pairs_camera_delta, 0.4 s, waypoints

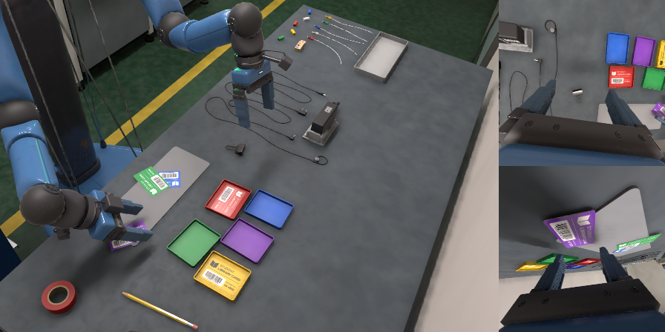R -242 125 959, 60 24 76, -43 -70 56, 65. L 18 -131 1063, 12 83 54, -58 50 -64, 94. Camera 851, 7 -66 -74

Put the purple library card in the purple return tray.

R: position x=+2 y=+11 z=+15 rotation rx=+0.0 ry=+0.0 rz=+0.1 grip=-5 | L: position x=+0 y=+0 z=+0
